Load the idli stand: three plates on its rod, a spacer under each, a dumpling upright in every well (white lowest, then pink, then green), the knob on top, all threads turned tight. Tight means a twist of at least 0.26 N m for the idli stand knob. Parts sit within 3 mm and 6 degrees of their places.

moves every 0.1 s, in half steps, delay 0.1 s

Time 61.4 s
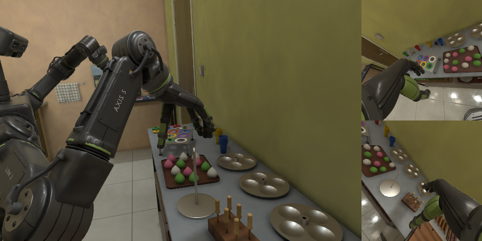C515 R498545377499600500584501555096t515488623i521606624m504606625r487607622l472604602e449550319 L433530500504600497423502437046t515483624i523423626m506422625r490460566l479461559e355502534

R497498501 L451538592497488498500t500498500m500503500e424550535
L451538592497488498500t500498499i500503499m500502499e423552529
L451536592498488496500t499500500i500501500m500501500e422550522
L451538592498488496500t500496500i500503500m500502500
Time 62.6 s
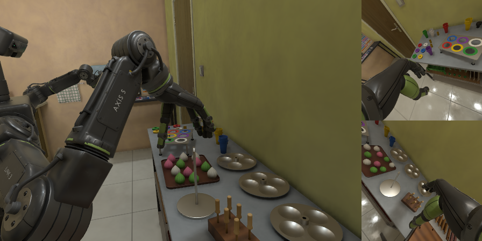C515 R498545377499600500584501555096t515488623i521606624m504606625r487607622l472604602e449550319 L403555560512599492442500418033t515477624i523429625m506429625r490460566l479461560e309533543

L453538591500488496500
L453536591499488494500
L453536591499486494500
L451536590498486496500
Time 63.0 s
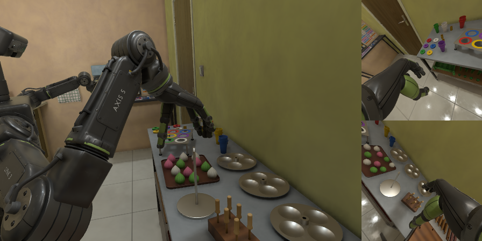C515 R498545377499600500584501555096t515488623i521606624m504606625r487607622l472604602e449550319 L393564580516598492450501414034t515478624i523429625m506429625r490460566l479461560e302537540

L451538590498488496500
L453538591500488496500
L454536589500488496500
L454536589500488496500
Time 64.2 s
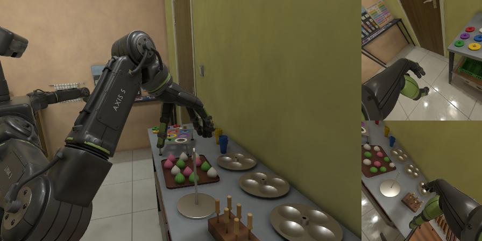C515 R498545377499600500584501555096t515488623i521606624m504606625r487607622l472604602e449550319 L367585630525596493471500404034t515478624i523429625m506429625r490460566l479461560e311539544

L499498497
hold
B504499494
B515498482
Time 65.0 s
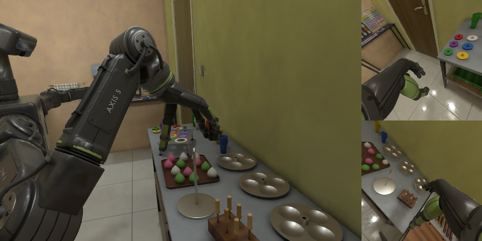C515 R502545368500600500588500547096t515488623i521606624m504606625r487607622l472604602e449550315 L395585632525596491462501408034t515478624i523429625m506429625r490460566l479461560e333539551

B553488433
B550489437
B544491444
B535493456
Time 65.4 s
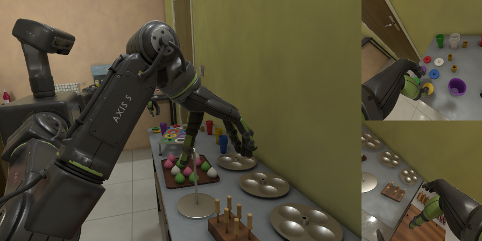C515 R513546348499600500596501529096t515488623i521606624m504606625r487607622l472604602e449550306 L460586628522597486445500417034t515478624i523429625m506429625r490460566l479461560e381539561

B523496470
B510499487
hold
hold
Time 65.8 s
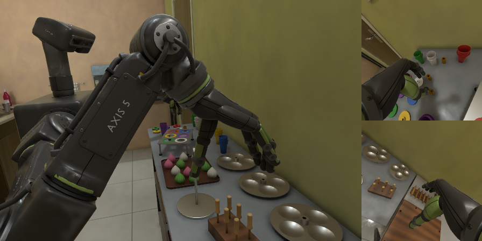C515 R517546337499600500598501519096t515488623i521606624m504606625r487607622l472604602e448550302 L491585621520597484437500423034t515478624i523429625m506429625r490460566l479461560e404539562

hold
hold
hold
hold
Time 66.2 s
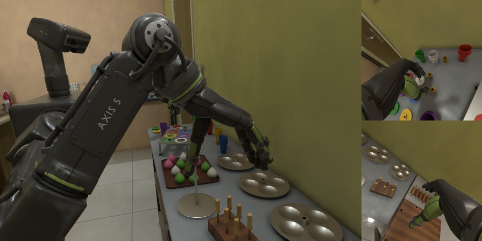C515 R515545338500600500598500519096t515488623i521606624m504606625r487607622l472604602e448550302 L488585621521596484437501422034t515478624i523429625m506429625r490460566l479461560e404539562

hold
hold
L494508499
L497522498
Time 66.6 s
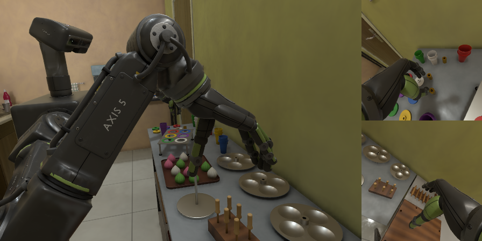C515 R515545338499600500598501519096t515488623i521606624m504606625r487607622l472604602e449550302 L489585621521596484437501422034t515478624i523429625m506429625r490460566l479461560e404539562

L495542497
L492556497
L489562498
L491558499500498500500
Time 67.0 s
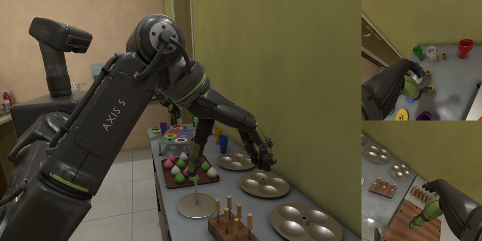C515 R515545338499600500598501519096t515488623i521606624m504606625r487607622l472604602e449550302 L488594621521597484437501422034t515478624i523429625m506429625r490460566l479461560e403541562

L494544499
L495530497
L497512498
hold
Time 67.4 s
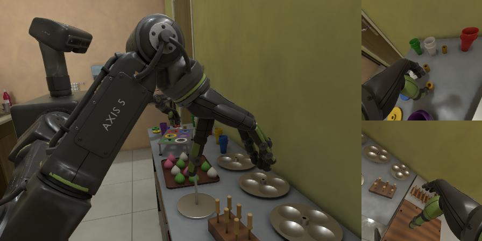C515 R515545338499600500598501519096t515488623i521606624m504606625r487607622l472604602e449550302 L487605621521596484438500422034t515478624i523429625m506429625r490460566l479461560e404543562

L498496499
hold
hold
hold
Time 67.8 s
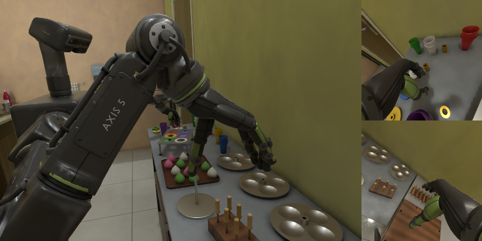C515 R515545338499600500598501519096t515488623i521606624m504606625r487607622l472604602e449550302 L487605621521596484438500422034t515478624i523429625m506429625r490460566l479461560e404543562

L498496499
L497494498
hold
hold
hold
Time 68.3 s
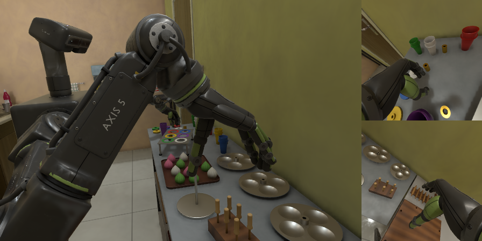C515 R515545338499600500598501519096t515488623i521606624m504606625r487607622l472604602e449550302 L486605621521597484438500422034t515478624i523429625m506429625r490460566l479461560e403543562

L503496499499494497500
L507494504499488497500
L511492509498480496500
L516488512495472492500
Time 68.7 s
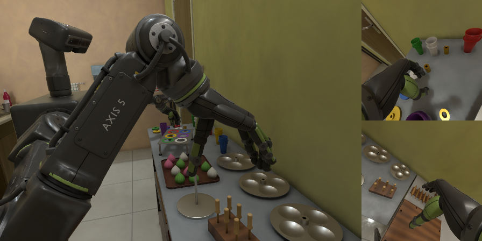C515 R515545338499600500598501519096t515488623i521606624m504606625r487607622l472604602e449550302 L487604621523596485442501418034t515478624i523429625m506429625r490460566l479461560e404543562

L519488512496468491500
L520488513496466491500
L519488514496464491500
L519486514496464491500
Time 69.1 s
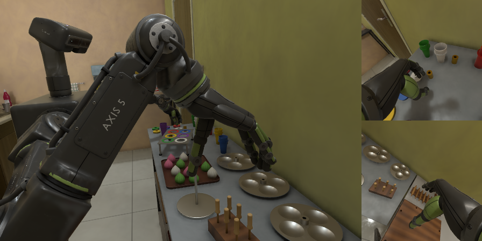C515 R515545338499600500598501519096t515488623i521606624m504606625r487607622l472604602e449550302 L492602625533594488464501407034t515478624i523429625m506429625r490460566l479461560e407543562

L519488514496464491500e527488498
L518490513498464492500
L518494513499466490500
L515506510498470492500
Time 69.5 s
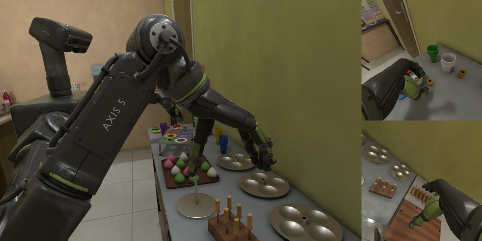C515 R515545338499600500598501519096t515488623i521606624m504606625r487607622l472604602e449550302 L497600628541591496490501401034t515478624i523429625m506429625r490460566l479461560e413541561

L509520508499482494500
L503528502499492497500
L498520499
hold
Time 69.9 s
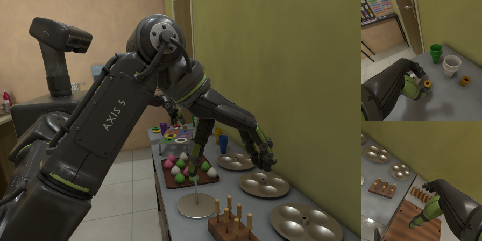C515 R516545338499600500598501519096t515488623i521606624m504606625r487607622l472604602e449550302 L499605630544590501502500400034t515478624i523429625m506429625r490460566l479461560e418543560

hold
hold
L501506498
L504516500502500501500
L507526500
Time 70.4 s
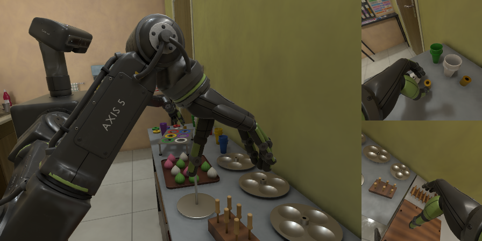C515 R515545338499600500598501519096t515488623i521606624m504606625r487607622l472604602e449550302 L499606630544590501502500400034t515478624i523429625m506429625r490460566l479461560e419544560

L510530499
L508524498
L507516497
L500506500
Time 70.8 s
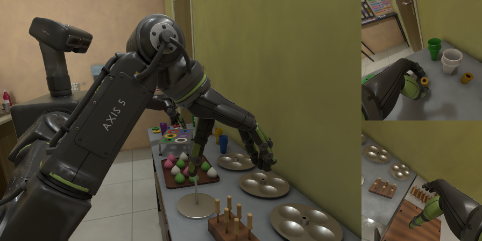C515 R516545338499600500598501519096t515488623i521606624m504606625r487607622l472604602e449550302 L501612630544590501501501400034t515478624i523429625m506429625r490460566l479461560e423547558

L500500500
hold
Lt500496500i500504500m500505500
hold
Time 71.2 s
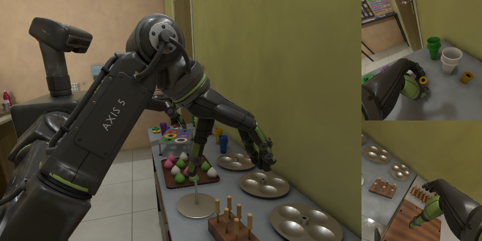C515 R515545338499600500598501519096t515488623i521606624m504606625r487607622l472604602e449550302 L502613630544590501501501400034t515478624i523429625m506429625r490460566l479461560e424548558

Lt500496500i500504500m500506500
Lt500496500i500504500m500506500
Li500504500m500505500
Lt500497500i500504500m500506500
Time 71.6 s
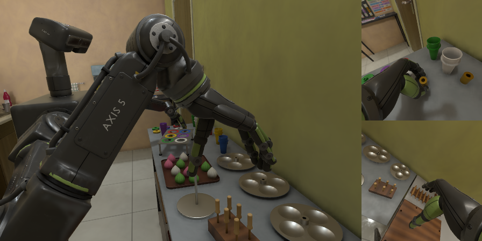C515 R515545338499600500598501519096t515488623i521606624m504606625r487607622l472604602e449550302 L502613630544590501501501400023t515473624i523434625m506436626r490460566l479461560e424548558

Lt500499500i500504500m500503499
Lt500501500i500505500m500500499
Li500505500
Li500503500
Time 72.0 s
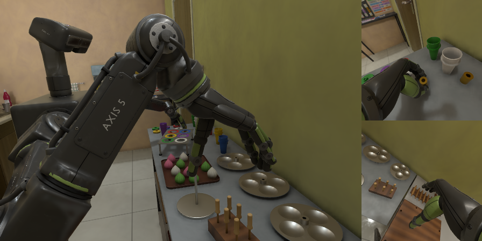C515 R515545338499600500598501519096t515488623i521606624m504606625r487607622l472604602e449550302 L502613630544590501501501400019t515473624i523439625m506439625r490460566l479461560e424548558

Lt500494499i500501499m500503499
Lt501489498i500502499m500505499r500500497l500500497
Lt501493498i500501499m500503499
Lt501493498i499502499r500500497
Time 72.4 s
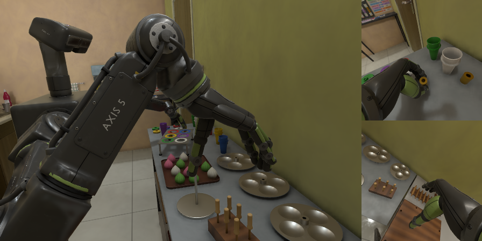C515 R515545338499600500598501519096t515488623i521606624m504606625r487607622l472604602e449550302 L502613630544590501502501400017t515472624i524440625m506440625r490460565l479461559e424548558

Li499503499m500503499r500500497l501499498
Lt500492499i499504499l501499498
Lm500504499r500500497l501499498
L497494498r500500497l500500498
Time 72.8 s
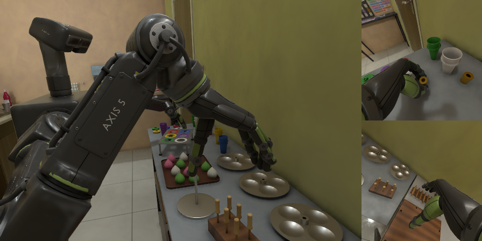C515 R515545338499600500598501519096t515488623i521606624m504606625r487607622l472604602e449550302 L502613630544590501502501400017t515471624i524439625m506439625r490460561l479460555e424548558

L497480498
L499462497r500499498l500500498
L500432493498502499500
L498414485498506499500t501492498l500499498
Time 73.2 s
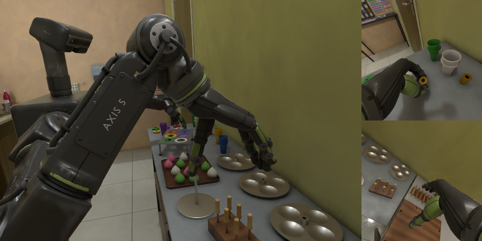C515 R515545338499600500598501519096t515488623i521606624m504606625r487607622l472604602e449550302 L502610630544590501502501400017t515471625i524439625m506439625r490460559l479460553e423546558

L497424453500514500500t501491498m500505498r500499499
L498450416500520500500t501489497i499505498e433472512
L500466398500524500500m500506497r499499499
L502474392497526501500r499499499
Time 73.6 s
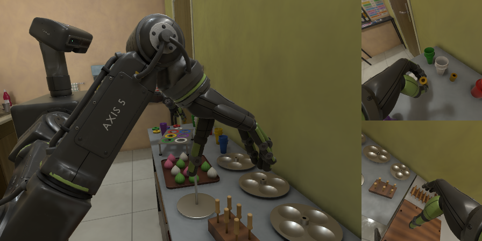C515 R515545338499600500598501519096t515488623i521606624m504606625r487607622l472604602e448550302 L502595620544590497493501400016t515471625i523439625m506440625r490459557l478459551e411539561

L502478392497526501500
L502478392500526500500
L500478391500526500500
L500476391498526499500
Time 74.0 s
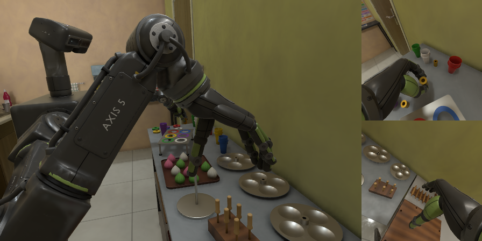C515 R515545338499600500598501519096t515488623i521606624m504606625r487607622l472604602e448550302 L502590598542590489474501403016t515471624i523440625m507440625r490458557l478459551e400539562

L502476392498528499500
L502476392497528501500
L500478394499526502500
L500478394500526500500
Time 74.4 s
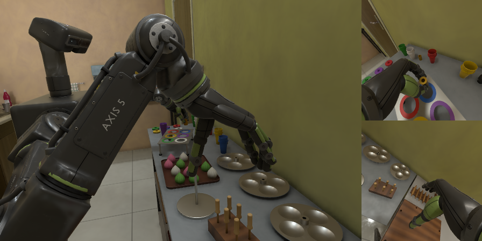C515 R515545338499600500598501519096t515488623i521606624m504606625r487607622l472604602e448550302 L503586574540590481456501410016t515471624i523440625m507440625r490458557l478459551e395540562

L502478392498526499500
L502478392497526501500
L500476394499526502500e517488499
L500476394500526500500e520486498
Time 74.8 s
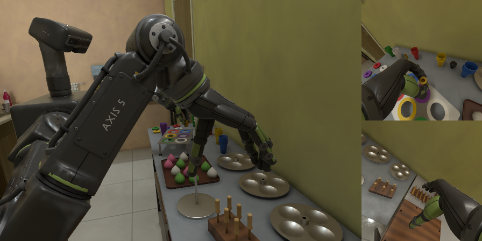C515 R515545338499600500598501519096t515488623i521606624m504606625r487607622l472604602e448550302 L503581551536590474440500420016t515471624i523440625m507440625r490458557l478459551e396539562

L502476395498526499500e527484498
L500478394500526500500e534484498
L500476394500526500500
L500476394497524501500
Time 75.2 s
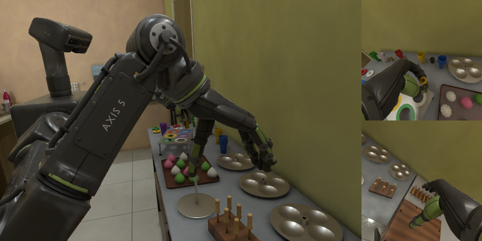C515 R515545338499600500598501519096t515488623i521606624m504606625r487607622l472604602e448550302 L504577528530590468426501433016t515471624i523440625m507440625r490458557l478459551e402536562

L501476397497524501500
L502476395500526500500
L502476395500526500500e563470483
L500476394500526500500t502489497i500504499r500499499e565468479
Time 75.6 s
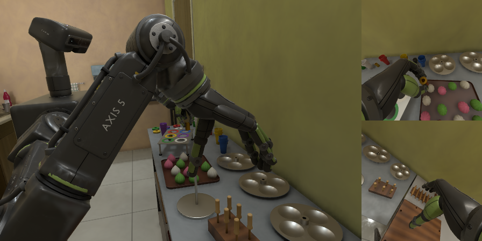C515 R515545338499600500598501519096t515488623i521606624m504606625r487607622l472604602e448550302 L504572505523590463415500448016t515471624i523440625m507440625r490458557l478459551e413532560

L499476396498526499500e566472473
L499478396498526499500e567470469
L501476397498526499500
L501474397500526500500
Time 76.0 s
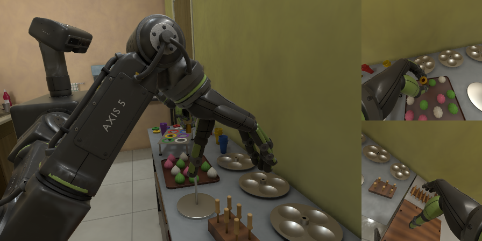C515 R516546338499600500598501519096t515488623i521606624m504606625r487607622l472604602e448550302 L504568481515590459406500465016t516471624i524439625m507440625r490457556l478459551e428525555

L499476396500526500500
L502476395498524499500e569472447
L502476395498524499500e566470440
L501474397498526499500e562474435
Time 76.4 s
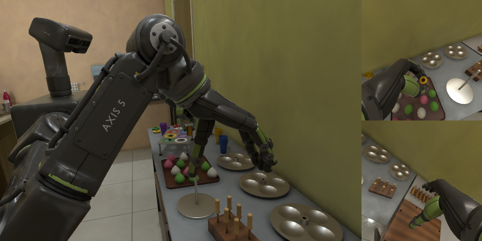C515 R516545337499600500598501519096t515488623i521606624m504606625r487607622l472604602e448550302 L505563458507590457401500484016t516471624i524439625m507440625r490457556l478459551e443519545

L499476396500526500500e560480434
L500476398498524499500e556484429
L501478401498524499500e549486429
L500480410498522499500e543490432
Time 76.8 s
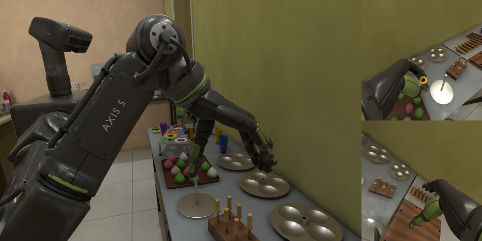C515 R516546337499600500598501519096t515488623i521606624m504606625r487607622l472604602e448550302 L505558435499590456400500503016t516471624i524439625m507440625r490457556l478459551e456514531

L499480433498516499500e530492448
L499486457498510499500
L497492482
L497496498500502500500
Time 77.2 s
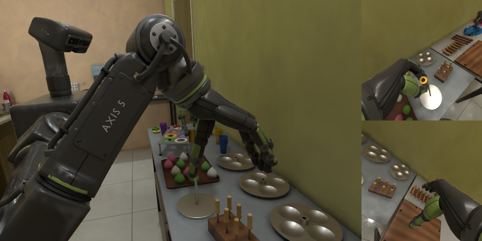C515 R516546337499600500598501519096t515488623i521606624m504606625r487607622l472604602e448550302 L506555419493590456401500515016t516471624i524439625m507440625r490457556l478459551e463512519

hold
hold
hold
hold
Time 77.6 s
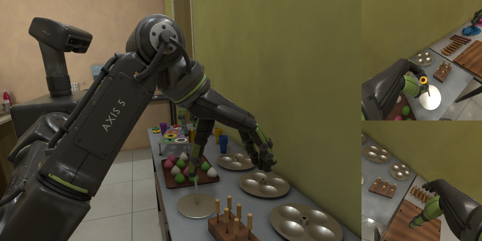C515 R515545338499600500598501519096t515488623i521606624m504606625r487607622l472604602e448550302 L506555419493590456401500516016t516471624i524439625m507440625r490457556l478459551e463512519

hold
L497500505
hold
hold
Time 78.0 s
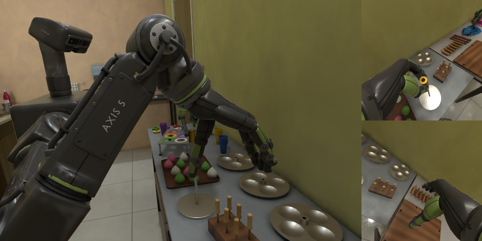C515 R515546337499600500598501519096t515488623i521606624m504606625r487607622l472604602e448550302 L506556419493590457401500516016t516471624i524439625m507440625r490457556l478459551e463513519

L497496501
hold
L497500498
L499508494503500499500
L498514492504500498500
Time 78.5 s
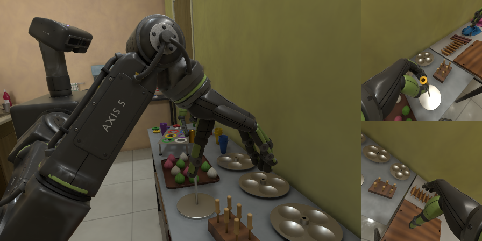C515 R515546337499600500598501519096t515488623i521606624m504606625r487607622l472604602e448550302 L506556419493590456401500516016t516471624i524439625m507440625r490457556l478459551e463513519

L499512494
L498510499
L496510502
L496508502
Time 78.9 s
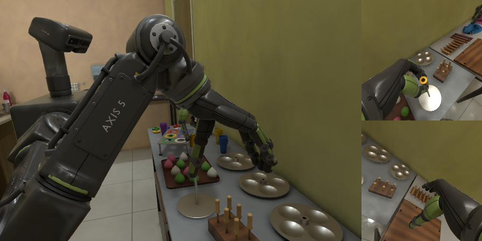C515 R516546337499600500598501519096t515488623i521606624m504606625r487607622l472604602e448550302 L506559417494591458401500516016t516471624i524439625m507440625r490457556l478459551e465513517

L498508503t499489497m499506497
L498510503
hold
hold
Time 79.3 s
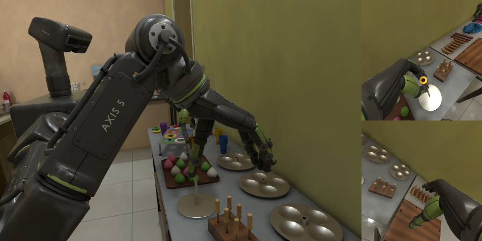C515 R515545337499600500598501519096t515488623i521606624m504606625r487607622l472604602e448550302 L506561418494591458401501516016t515471624i524439625m506440625r490457556l478459551e465515517

hold
hold
hold
L499510502
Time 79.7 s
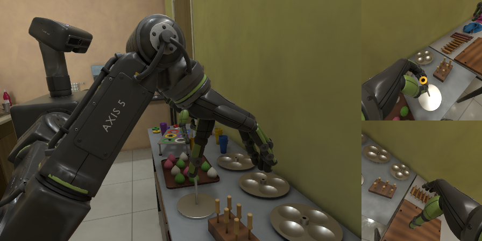C515 R515545337499600500598501519096t515488623i521606624m504606625r487607622l472604602e448550302 L506561417494591458401501516016t515471624i524439625m506440625r490457556l478459551e465515517

L499526502501500503500
L496544502
L498558503500500500500e511528497
L496568502e512534496
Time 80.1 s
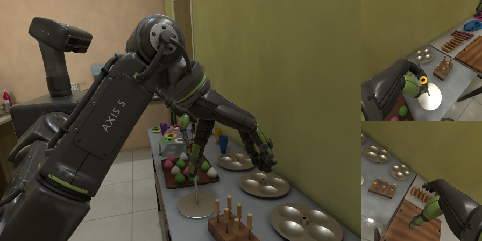C515 R515546337499600500598501519096t515488623i521606624m504606625r487607622l472604602e448550302 L506567417493591458401499516016t515471624i524439625m506440625r490457556l478459551e466518517

L496570502e512538496
L496570502
L498568503
L498568503
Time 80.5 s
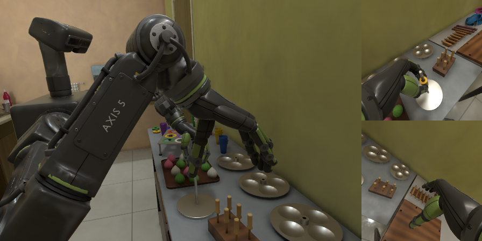C515 R515546337499600500598501519096t515488623i521606624m504606625r487607622l472604602e448550302 L506582417493591458401500516016t515471624i524439625m506440625r490457556l478459551e469526516

L498568503
L496570502e508546491
L496568502e506546490
L499562502t502490497e503544495
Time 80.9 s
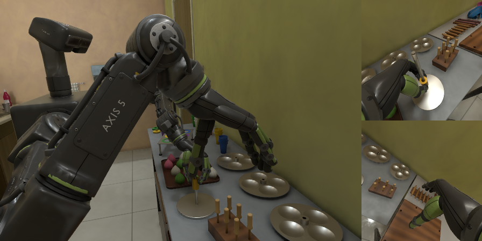C515 R516545337499600500598501519096t515488623i521606624m504606625r487607622l472604602e448550302 L506598417493591458401500516016t515471624i524439625m506440625r490457556l478459551e471537516

L498554503e501542494
L496538502e501528494
L497524501t500492498i499504499m500505498
L497510501t500497500i500501500m500502500
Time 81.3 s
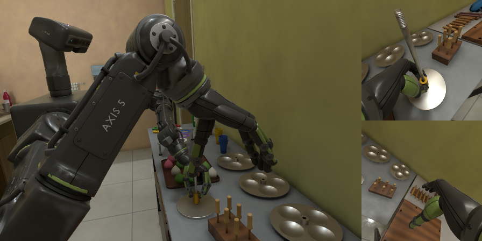C515 R516545337499600500598501519096t515488623i521606624m504606625r487607622l472604602e448550302 L506610418493591458401500516016t516471624i524439625m506440625r490457556l478459551e471545515

Lt500501500i500499500m500499500
Lt500503500i500496500m500496500
Lt500505500i500495500m500494500
Lt499507500i500491500m500490501r500502504l500500503
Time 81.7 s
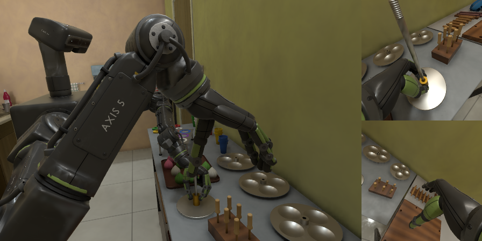C515 R515545337499600500598501519096t515488623i521606624m504606625r487607622l472604602e448550302 L506611417493590458401500516020t516473624i524437625m506438625r490457556l478459551e471546515

Lt499504500m500493501r500501503l500501503
Lr500502507l501502506
hold
Lr500500504l500500503
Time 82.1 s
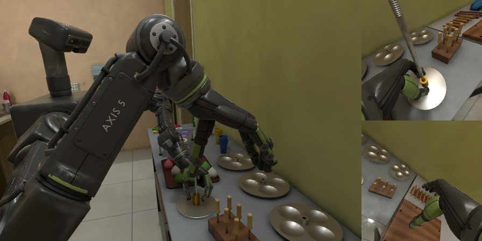C515 R516545337499600500598501519096t515488623i521606624m504606625r487607622l472604602e448550302 L506611417493591458401500516034t515478624i524429625m506429625r490459560l478460555e471546515

Lr500500502l500500502
Lr500500502
Lm500499500
Ll501500501
Lr500500501
hold
Rr500499500
Ri501500500m501500500r500480501l501492504
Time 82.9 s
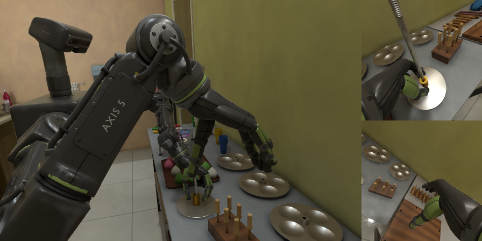C515 R515546337499600500598501519096t515488623i521606624m504606625r487607622l472604602e448550302 L506611417493591458401500516035t515478624i524429625m506428626r490459566l479461559e471546515

Ri502500500m502500500r501448487l503463506
Ri502500500r502438457l507439486
Rr502459447l506448460
Rl504474456
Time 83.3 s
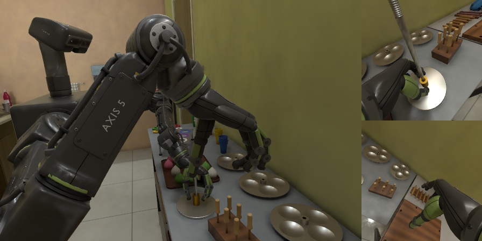C515 R515546337499600500598501519096t515488623i523605624m506606625r489544593l477551599e448550302 L506611417493591458401500516035t515478624i524429625m506428626r490459566l479461559e471546515

Rr501499488
Rr501500498
R500498504t500505501i500493501m500494500r500500497l500501495 L498496503
R508506510t500512501i500485501m500488500e497494498 L500482507
